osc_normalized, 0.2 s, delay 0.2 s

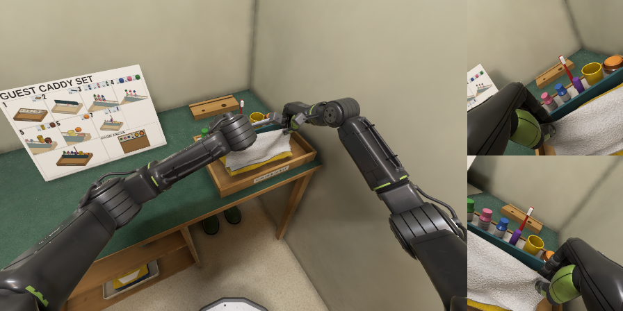R 650 -172 128, 19 22 -96, 90 35 26, 5, tips 13 30 124, 17 51 125, 3 51 127, -12 47 122, -28 49 110. L 584 6 143, 27 -3 -96, -90 -36 -24, 2, tips 15 -31 124, 17 -47 124, 4 -47 126, -13 -47 122, -28 -49 110. Base. Head 0 48. Camera 103 -2 600, 67 0 -75, 0 -100 0

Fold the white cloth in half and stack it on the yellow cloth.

[0.000, 0.000, 0.000, 0.000, 0.000, 0.000, 1.00, 0.000, 0.000, 0.000, 0.000, 0.000, 0.000, 0.000, 0.000, 0.000, 0.000, 0.000, 0.000, 0.000, 0.000, 0.000, 0.003, 0.000, -0.003, -0.004, 0.005, -0.004, 1.00, 0.000, 0.000, 0.000, 0.000, 0.000, 0.000, 0.000, 0.000, 0.000, 0.000, 0.000, 0.000, 0.000, 0.000, 0.000, 0.000, 0.000, 0.000, 0.000, 0.000]
